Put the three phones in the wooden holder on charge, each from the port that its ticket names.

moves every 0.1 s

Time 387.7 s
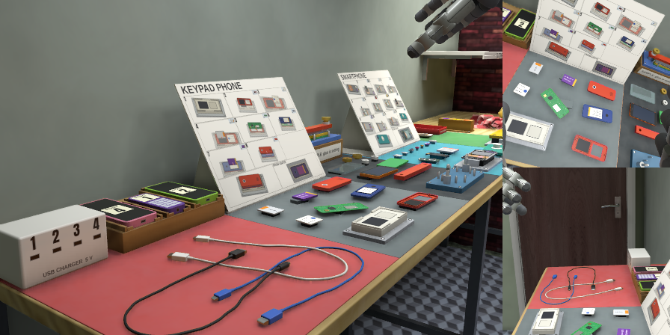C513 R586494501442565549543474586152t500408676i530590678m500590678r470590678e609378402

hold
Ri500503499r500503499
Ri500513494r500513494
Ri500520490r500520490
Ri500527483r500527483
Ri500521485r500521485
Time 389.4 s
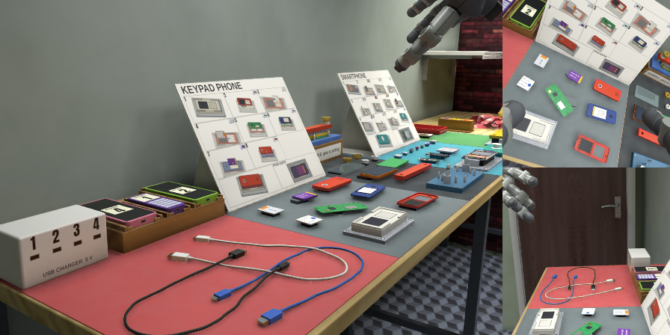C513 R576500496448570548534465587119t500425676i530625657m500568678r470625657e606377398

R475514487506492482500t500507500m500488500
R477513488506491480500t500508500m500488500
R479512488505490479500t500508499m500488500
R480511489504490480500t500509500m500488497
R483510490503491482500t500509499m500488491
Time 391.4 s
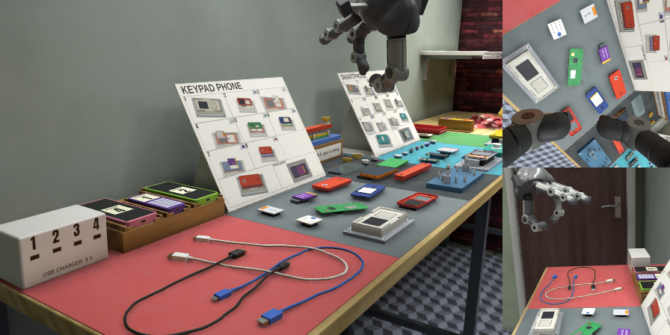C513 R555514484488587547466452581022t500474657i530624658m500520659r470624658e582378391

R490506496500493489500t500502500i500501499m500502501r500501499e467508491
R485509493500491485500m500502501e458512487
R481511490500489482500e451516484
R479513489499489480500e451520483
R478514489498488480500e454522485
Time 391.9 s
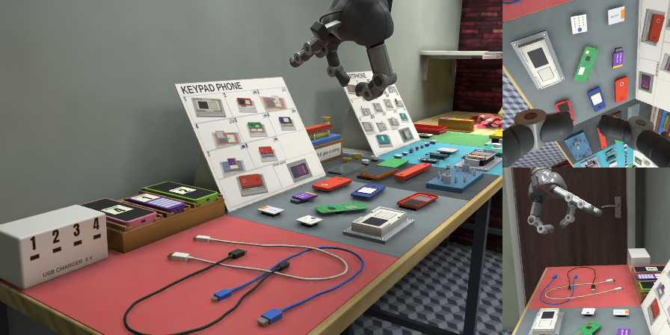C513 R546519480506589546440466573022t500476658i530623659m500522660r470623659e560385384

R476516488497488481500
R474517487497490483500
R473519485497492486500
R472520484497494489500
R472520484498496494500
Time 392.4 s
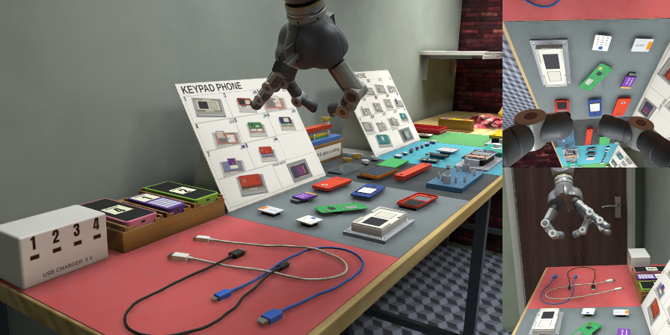C513 R534527473524587544422490562023t500476658i530623659m500522660r470623659e540398378

R472520484
R472521484
R472521485
R472522485
R473522485
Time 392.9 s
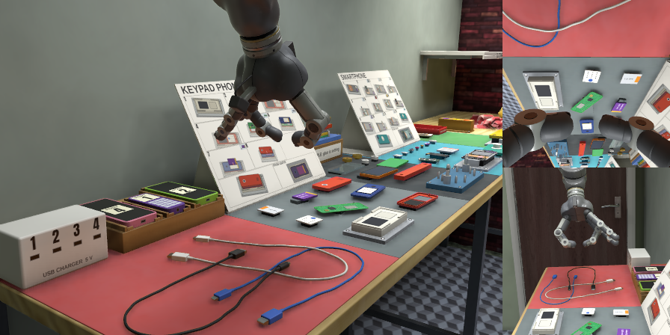C513 R518539465526586543421493561023t500476658i530623659m500522660r470623659e529408374

R473523484
R473524485
R474525486
R476525486
R478525488
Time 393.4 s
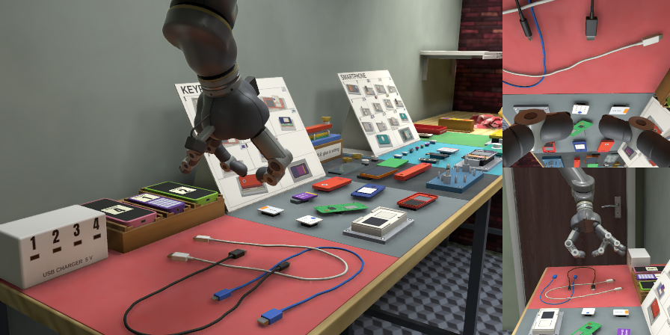C513 R504552457526586543421493561023t500476658i530623659m500522660r470623659e520421370

R480526489
R484525491
R488522493
R493518496
R496515498
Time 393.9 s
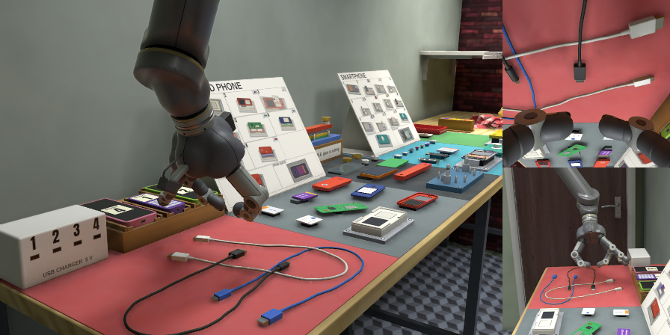C513 R494567451526586543421493561023t500476658i530623659m500522660r470623659e514432369

R498512499
R499508499
hold
hold
hold
hold
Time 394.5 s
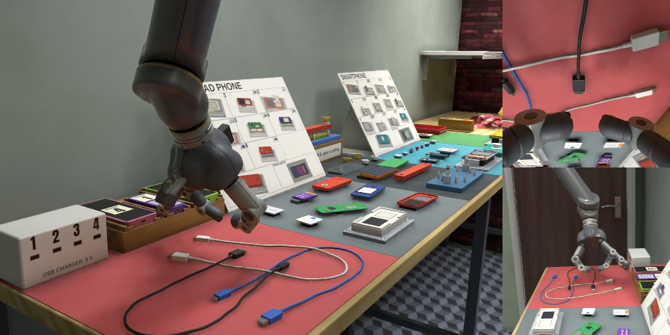C513 R494570451525586543421493560023t500476658i530623659m500522660r470623659e513435369

R502506501
R504513500500499500500
R504522500
R503527500500498500500
R501526500
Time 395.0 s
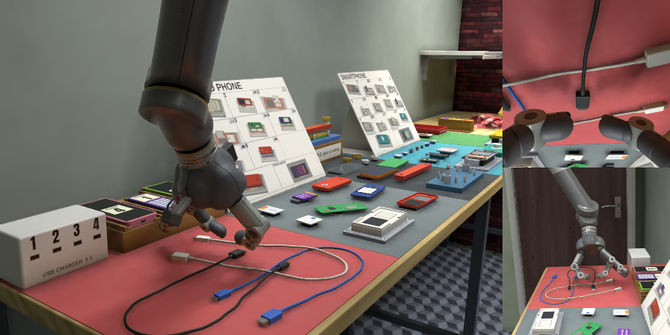C513 R495579451525586544420493559023t500476658i530623659m500522660r470623659e511441370

R500520500
R501513500500500500500
R501508500
R500504500
Rt500499501i500499501
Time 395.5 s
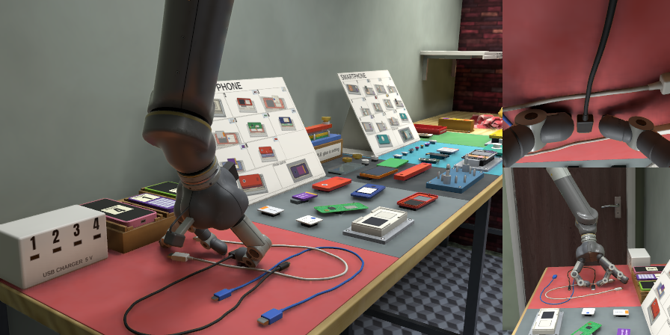C513 R496585451524586544419493559022t500476657i530624658m500522660r470623659e509446371

Rt500499502
hold
Rt500503502i500501499m500496500r500502498
R499501500500501499500t500504501m500495500
R499499501500502499500m500495500
Rt500504500m500495500
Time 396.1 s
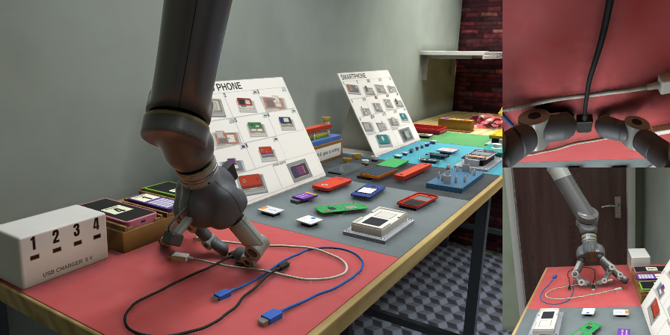C513 R495585451525587544420493559016t500479657i530624658m500518660r470622659e509445371

Rt500503500m500495500
Rt500503500i500501499m500495500
Rt500501499m500496498r500502498
Rt500501498i500499501m500496497r500501499
Rt500503498i500498502m500494497r500499500
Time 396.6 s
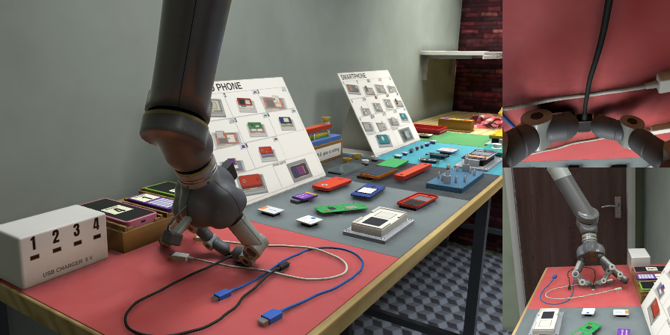C513 R495584451525586544420493560010t500480658i530623658m500514660r470621660e509445371

Rm500495498
Rt500504499i500497502r500501499
R501496500
R501490500r500504497
R500480500500499500500i500495504
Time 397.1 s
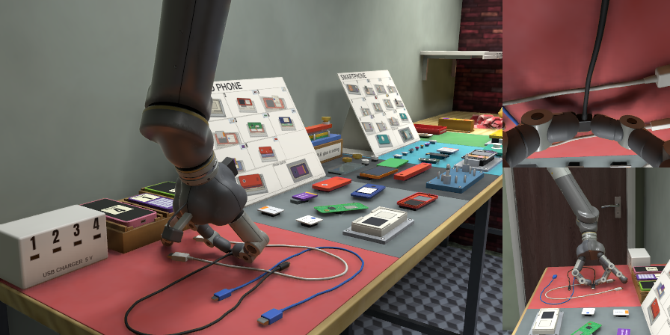C513 R495583451525586544420493560009t500481658i530620661m500514660r470617663e510444371

R498470499500496500500i500495504r500502498
R487472489500489499500i500495504
R473481478500481499500i500496503r500499501
R466491473500474499500
R466496474500471499500
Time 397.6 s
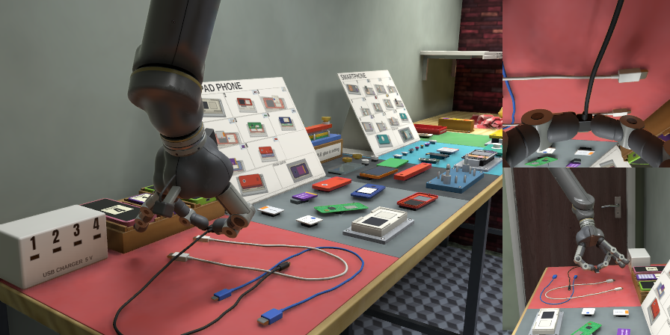C513 R487571445515586548409493541009t500481658i530614665m500514660r470616664e515433363

R469498476500470498500
R470498477500468499500r500501499
R471499478500468499500i500501499r500501499
R473500479500468499500
R472500479500468499500i500502499r500503497
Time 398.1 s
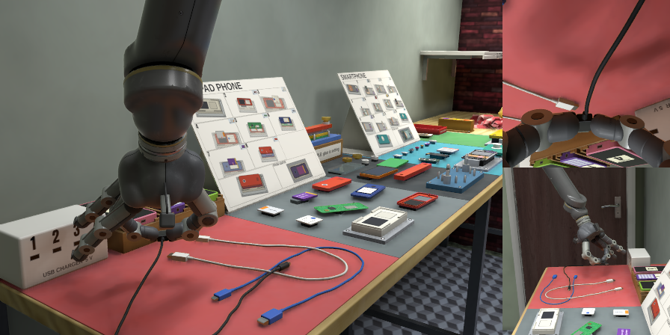C513 R468570431486586548403497477009t500481658i530614665m500514660r470616664e517430357

R471500479500468500500i500502499
R468500478500469500500
R467501477500471499500
R465502477500475500500
R464503478500480500500
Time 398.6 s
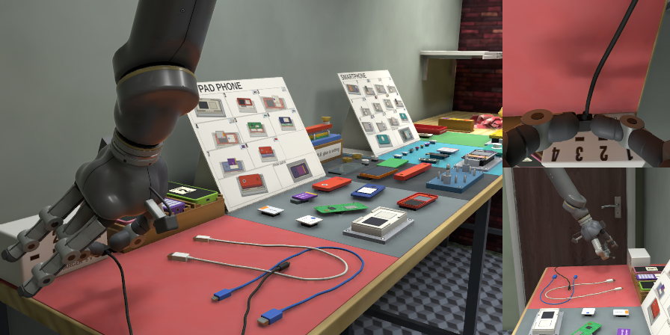C513 R452571420465587536427499431009t500481658i530616664m500514660r470614666e517428360

R467506485500487500500
R473509495499494500500
R481508503499498501500
R488504507
R494502505
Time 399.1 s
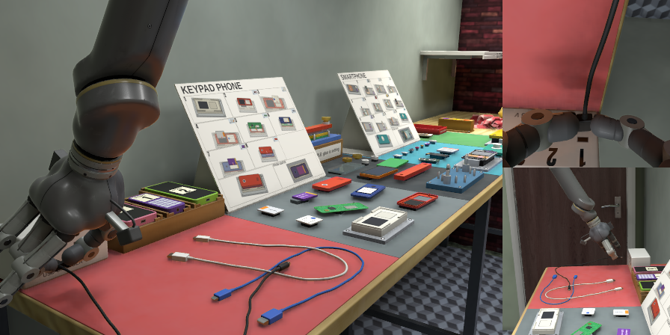C513 R436574416459587529440499420009t500481658i530616664m500514660r470614666e514433368

hold
Ri500499501r500505496
Ri500498501r500504497
hold
R498499502498499501500
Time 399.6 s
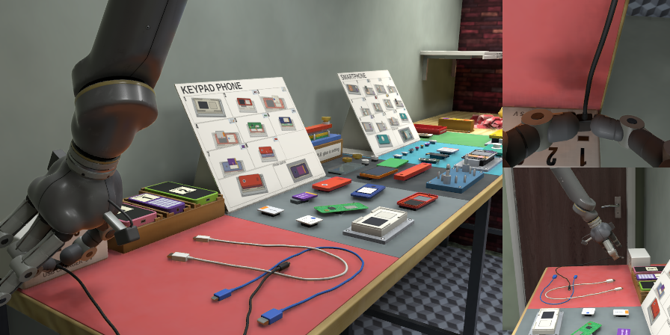C513 R436575416459586529440498420009t500481658i530614665m500514660r470616664e514434369

R495499504496498503500i500498501r500501499
R494499506496497503500
R494499505497498503500
R495499503498499502500
R497500503
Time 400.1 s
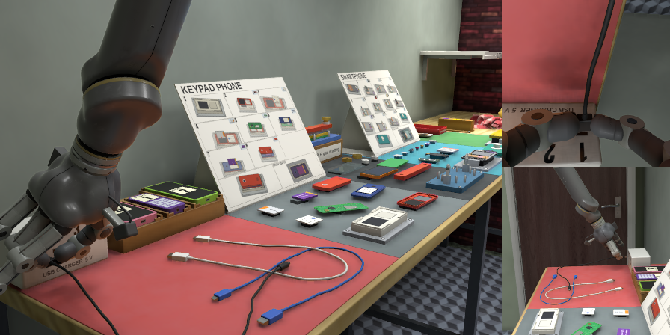C513 R433574418454586523443491418009t500481658i530612666m500514660r470615665e514433377

R497499503
R497500502
R497500502
R498500502
hold
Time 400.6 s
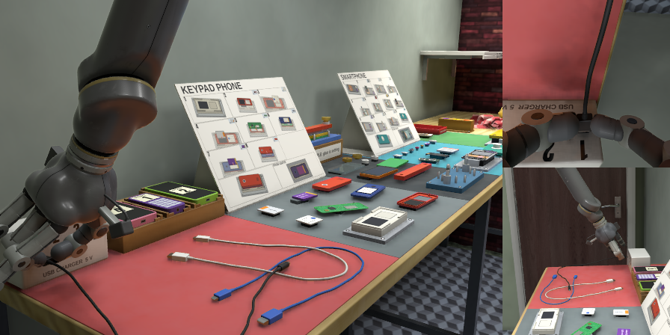C513 R431574419454586522443491418009t500481658i530612666m500514660r470615665e513433379

hold
R498500501i500501500
R497500501i500501499
R498500502i500502499r500504497
R498500503
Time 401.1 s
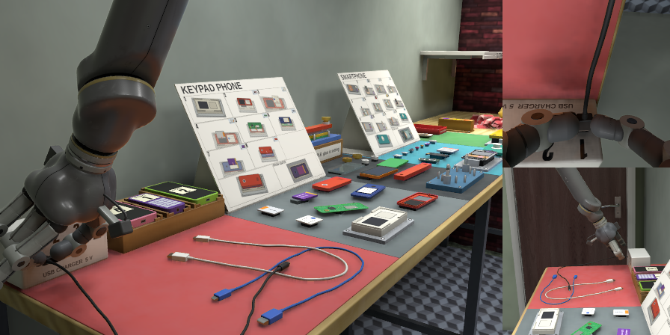C513 R431574419454586522443491418009t500481658i530613666m500514660r470615665e513433380

R497500503i500502499r500504496
R495500502i500501499
R495500503i500501499r500502498
R496501504
R496501504
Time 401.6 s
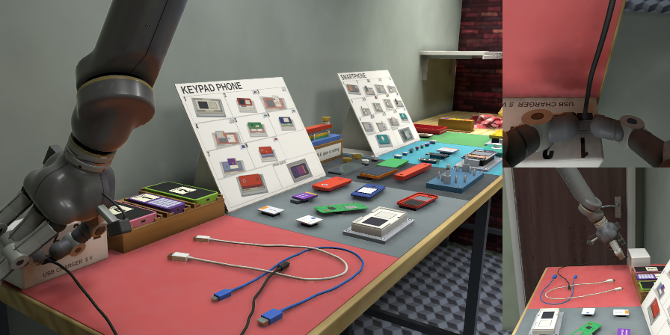C513 R430574420454586522443491418009t500481658i530616664m500514660r470615665e513434381

hold
R496501503
Ri500499501m500493497
hold
Rt500505498i500498502m500492496r500503497
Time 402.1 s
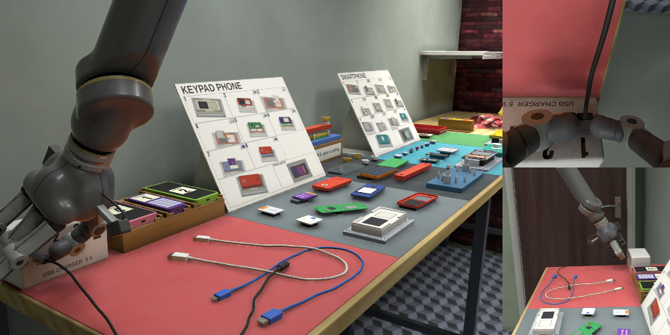C513 R430574420454586522443491418009t500481657i530615665m500514659r470615665e513434381

R496500503
R495500504m500491496r500503498
Rt500506497i500500499m500490495
R495501504
Rt500507497i500499500m500488495r500501499
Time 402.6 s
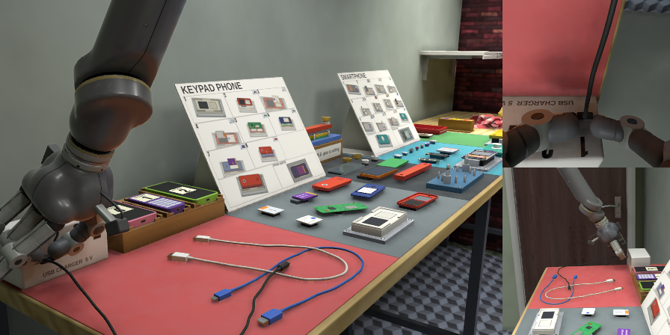C513 R430574420454586522443491418009t500481657i530614665m500514659r470616664e513434382

Ri500496503
Rt500508496i500495504m500487494
Rt500509496i500495503m500486493r500501499
Ri500496502m500485491
R501499500t500510495i500497502m500484491r500502499
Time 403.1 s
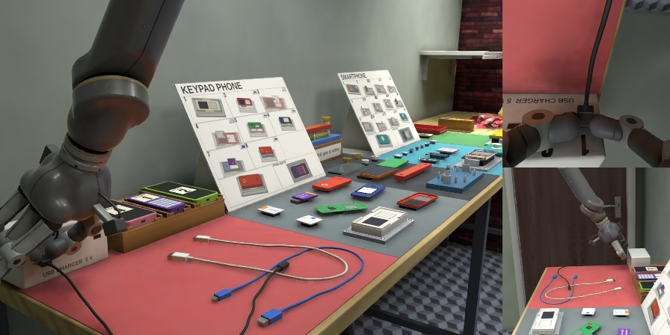C513 R429574421454586522443491418008t500482658i530607670m500514660r470611668e513434383

Rt500505498i500500501m500492496r500502499
R501500499t500500499i500502499m500499500r500501499
Rt500498500m500501500
Rt500497500m500502500
Rt500498500
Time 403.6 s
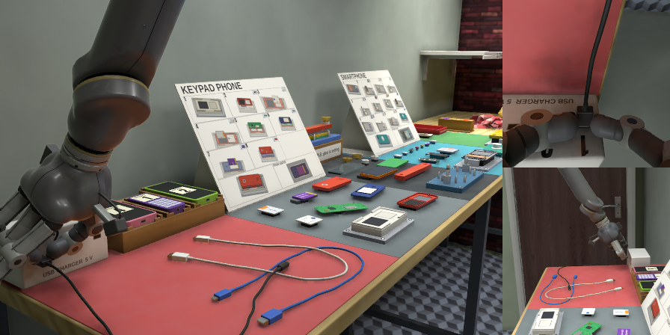C513 R429574421454586522443491418010t500481658i530609669m500514661r470609670e513434382

Rt500500499i500508495m500503500r500507495
R501500499501500499500t500501500i500511492r500510492
R504501497502501498500i500511491m500501499r500508494
R506502494502502498500i500505496r500505496
R507502493503503498500i500503497r500505496
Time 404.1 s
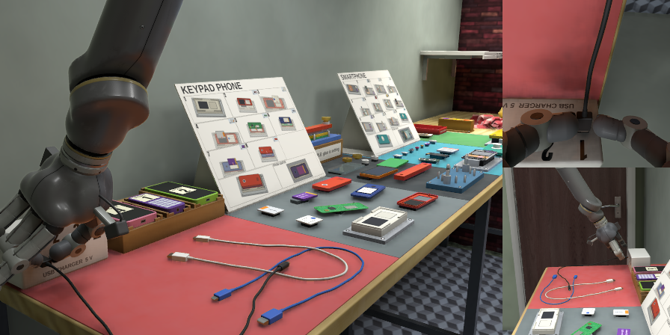C513 R431575419457586525442494419012t500481658i530618663m500517660r470615665e513434379

R506503495503502498500t500501500i500507494m500499500r500510491
R503505498502502498500t500504498i500505496m500493497r500508493
R501504501t500509495i500502498m500485492r500503497
R499502502501500499500t500514492i500495504m500479487r500498501
R497500502t500515491i500492506m500478486r500495504
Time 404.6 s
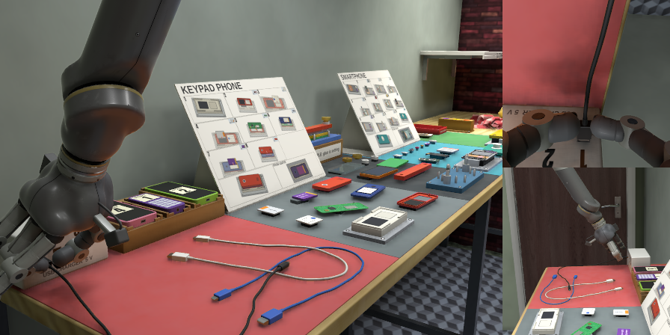C513 R432576419460587529440498420008t500482657i530620661m500514659r470615665e512436374

R495499503i500492506m500477486r500496503
R494499504i500492506m500478486r500497502
R494499504t500515492i500492505m500479488
R493499505t500514492i500492505m500480488r500497502
R491499507t500513493i500493504m500481489r500497502
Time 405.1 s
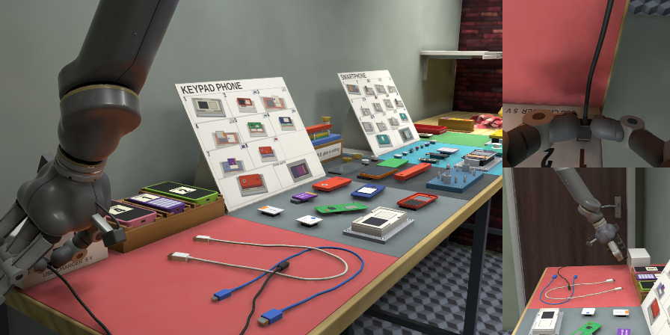C513 R431576419460587529440499420008t500482658i530607670m500514659r470609670e512437375

R491499507500500501500i500492504r500497502
Rt500512493m500482489
R492499505i500494503
Ri500494503
hold
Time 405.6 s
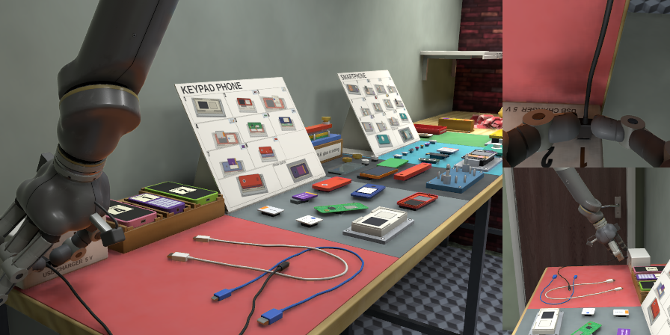C513 R431576420460587529439499420008t500482657i530596676m500514659r470606671e512437375

Rt500513493i500497501m500480489
hold
hold
hold
hold
hold
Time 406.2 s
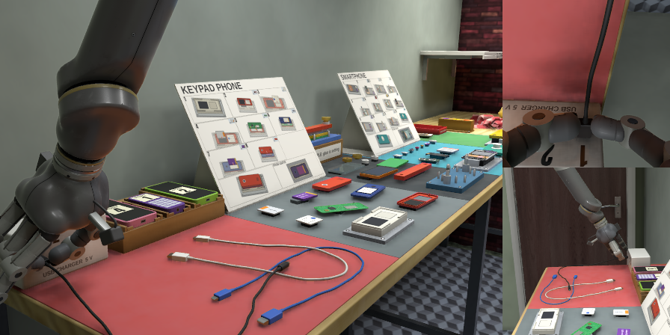C513 R430576420459587529439499420008t500482657i530594676m500514659r470606671e512437376

hold
R497500502t500509496m500487493
R499499501t500502499m500496499
Rt500499500m500501500
R499499501t500497500m500503500
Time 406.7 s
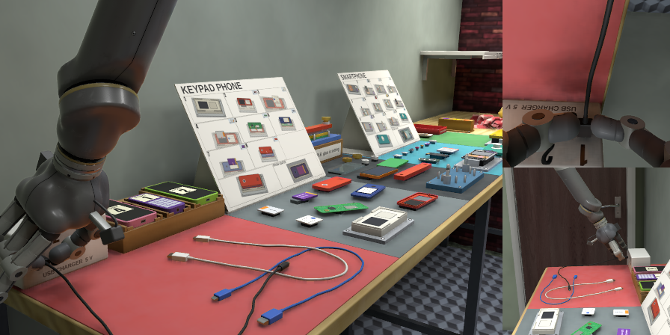C513 R430576420459587529440499420009t500482657i530594676m500515659r470606671e512436375

R499497501
R499496501
R500497500i500510495r500506496
Ri500519489m500501500r500510493
Ri500520488r500509493
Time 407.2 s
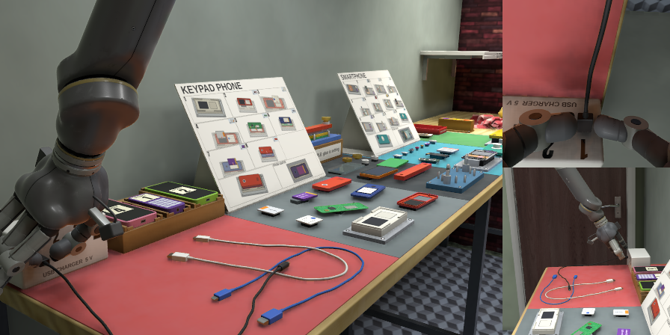C513 R430574420459587529440498420014t500480657i530607669m500517659r470613667e512435376

Ri500518488r500507494
Ri500513491r500508493
R499499500499501500500i500508494r500509493
R498499500498501501500t500504501i500504496m500497501r500507494
Rt500505501m500496501
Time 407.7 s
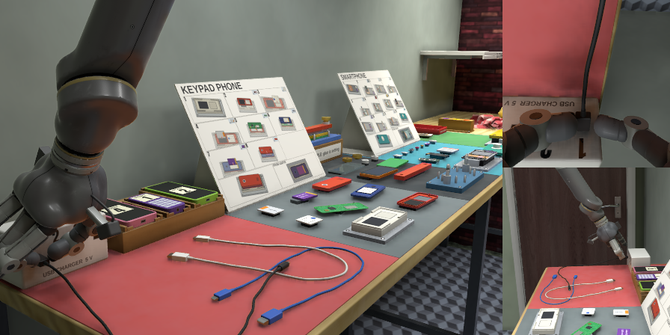C513 R430574420459587528439497421014t500480658i530623658m500517660r470623658e513435377

R500500501t500500501m500495500
Rt500499500m500495500
Rt500498499m500495500
Rm500495500
Rt500504498i500499501m500495497r500499501
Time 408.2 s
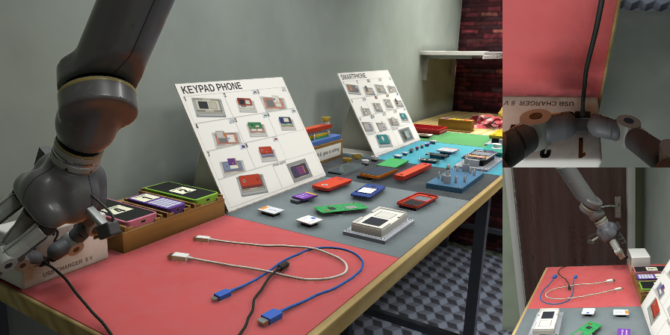C513 R429574420459587528439497421008t500480658i530624657m500511661r470625657e513435377

Rt500511495i500496503m500487491r500494505
Rt500516491i500494505m500479484r500493506
Rt500517490i500492506m500476482r500492506
Rt500518490i500492506m500474482r500492506
Ri500492506r500492506
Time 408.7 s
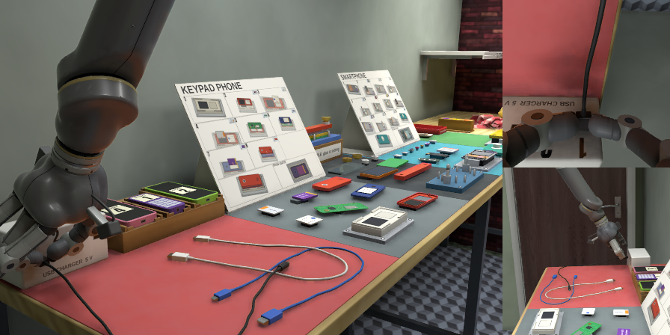C513 R430574420459587528439497421008t500481659i530615664m500512661r470614665e513435377

Ri500492505r500492505
Ri500492505m500474481r500492505
Ri500492505r500492505
Rt500517490i500494504r500492505
R500500501i500494504r500492504
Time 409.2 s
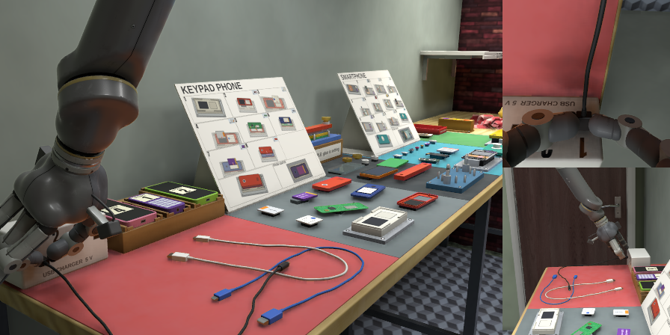C513 R430574420459587528439497421007t500481659i530604671m500513661r470603672e513435377

Ri500493504r500492504
R498500502i500493504r500494503
R497500502i500494503
R496500502
R495500502
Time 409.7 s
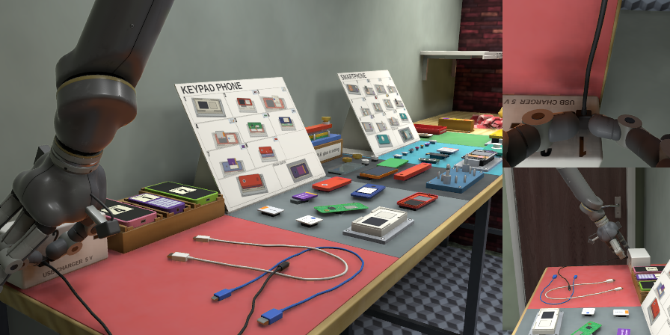C513 R429574420459587528439497421007t500481659i530595676m500512661r470595676e513435378

R497500503
R499500503
hold
R499501501
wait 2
R499500501t500509495m500485491
R500500500t500499500m500499500
Rt500498500m500501500
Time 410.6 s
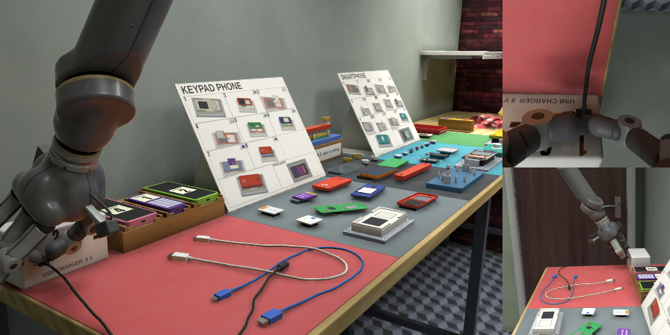C513 R429574421459587528439497421007t500481659i530595676m500512661r470595676e513435378

Rt500497500m500503500
R500500500t500496500m500505500
R501498500i500508496m500507500r500508496
R507495501t500499499i500518490m500504499r500517491
R515493503t500501499i500520488r500522486
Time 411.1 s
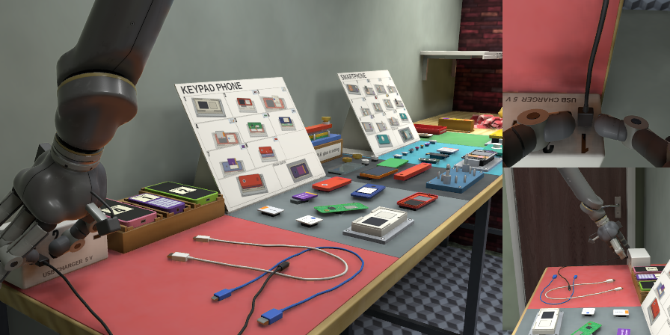C513 R430573421459587528439497421017t500477659i530603672m500518661r470603673e513434378

R526493510500497500500i500518488
R537494519500494500500t500498500i500512491m500504500r500513490
R545496526499491501500i500508494
R547497529498488501500i500504496m500503500r500506496
R547500531498485500500i500502498
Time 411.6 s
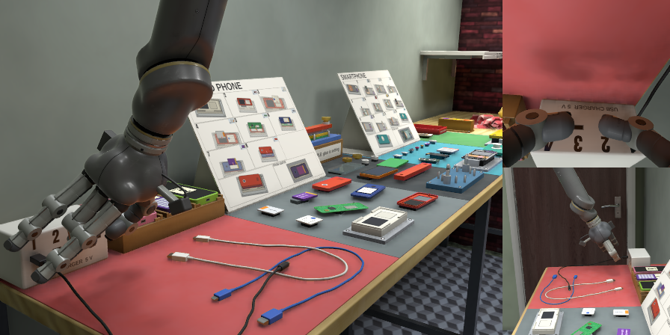C513 R450570431454586521450495413022t500476658i530623658m500522661r470624658e517425381

R546502532499484500500t500499500i500502498r500501499
R545504530499486500500i500503497
R542507527498489500500i500505496
R534511523499494500500r500503497
R525515517499497500500
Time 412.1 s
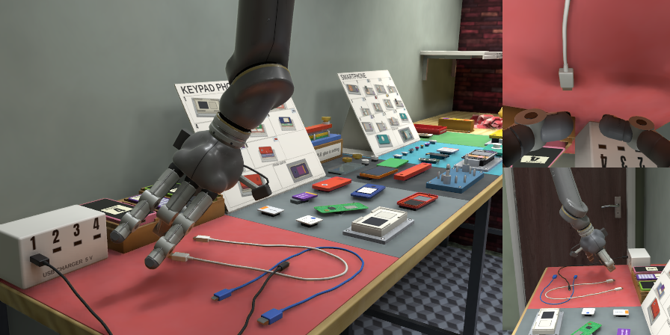C513 R473573446451586509471493405023t500476658i530624658m500522660r470622659e521424399

R514514509i500501499
R506511504
R502507502
hold
R500500500
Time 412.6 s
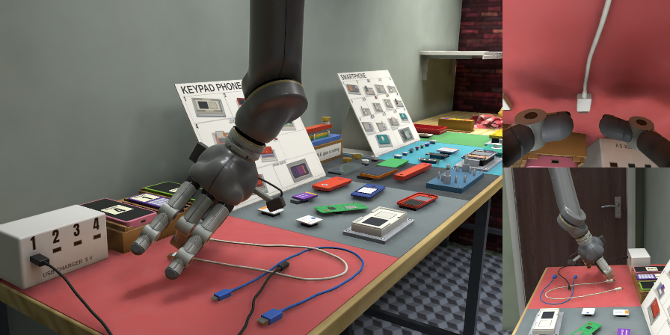C513 R477578449450586508472493404023t500476658i530625657m500522660r470622659e520428403

hold
hold
R500504499
R499508499501501500500
R499512500
R500513500500502500500t500504500m500495500r500503498
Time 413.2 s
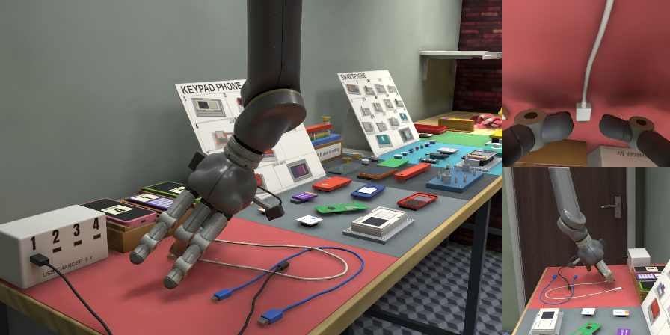C513 R477582448451586509471493405023t500476658i530625657m500522660r470622659e518431403

R500511500500501500500t500505500
R500507500m500495500
Rt500504500m500494500
Rt500503500m500495500
Rt500503500m500494500
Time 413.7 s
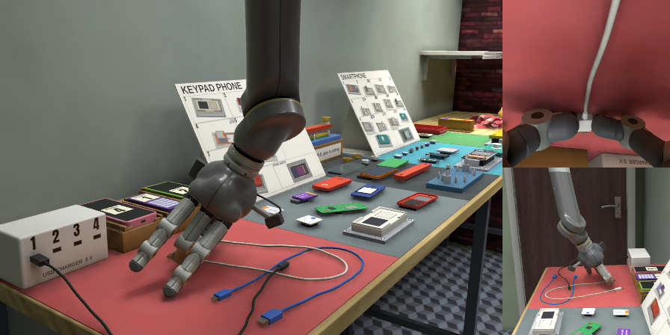C513 R477584448451586509470493405010t500481658i530625657m500515661r470625657e517434403

Rt500501498i500499501m500495497r500500501
Rt500502498i500496503r500497503
Rt500504498i500496504m500493497r500494505
Ri500495504m500494497r500496503
Ri500494505m500495498
